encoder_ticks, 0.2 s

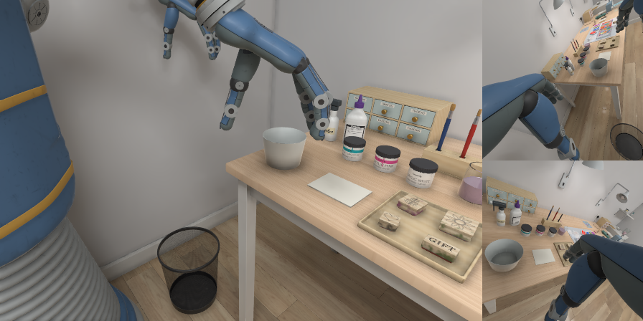R joints 130 0 48 98 88 48 -83, 689 74 971, 0 0 -100, 100 0 0, 154, tips 26 -17 196, 37 167 199, 7 168 200, -22 168 194. L joints 152 -1 -67 131 -96 57 57, 395 603 1036, 0 0 -100, -100 -1 0, 143, tips 27 10 198, 37 -158 200, 7 -160 200, -22 -161 194. Torso joints 208. Camera 679 -518 1186, -8 88 -46, 100 9 0
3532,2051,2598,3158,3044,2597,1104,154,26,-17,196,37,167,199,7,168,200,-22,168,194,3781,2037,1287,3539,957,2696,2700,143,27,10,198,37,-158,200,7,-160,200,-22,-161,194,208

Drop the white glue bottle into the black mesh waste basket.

3532,2051,2598,3160,3043,2597,1106,154,26,-17,196,37,167,199,7,168,200,-22,168,194,3760,2018,1323,3544,1020,2667,2737,122,27,-1,198,37,-146,200,7,-148,200,-22,-149,194,208
